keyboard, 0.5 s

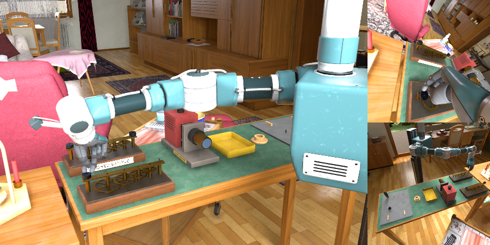R -269 456 900, -2 100 1, 3 -1 100, 0, tips 16 61 112, 26 49 124, 4 47 121, -10 43 56, -22 41 51. Base. Camera 553, 0 34 94, 100 1 0

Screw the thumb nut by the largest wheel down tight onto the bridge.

> d1 f2 s4 q8 z49 thumb -3 -43 10 index 3 31 5 middle 1 30 5 ring 0 -2 6 little 0 -2 7 B 0 0 0.1
